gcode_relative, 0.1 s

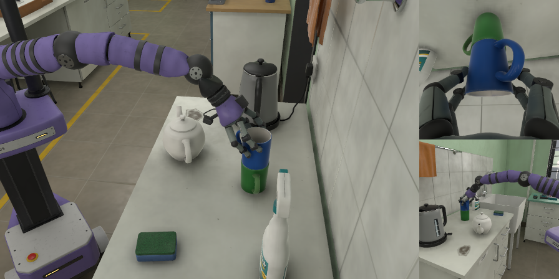R 716 538 163, 53 37 -76, -58 82 0, 67, tips 19 -43 146, 18 41 146, -18 41 146, -18 -42 146. Camera 1261 -16 724, -66 48 -58, 60 80 -1

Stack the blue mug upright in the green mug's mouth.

G91 G1 X0.4 Y0.1 Z-0.9 A0.0 B0.0 C0.0 S52.9
M100 (thumb) 0.3 -1.8 0.6
M100 (index) 1.0 2.5 1.5
M100 (middle) 1.0 3.2 1.7
M100 (ring) 1.0 -3.0 1.6
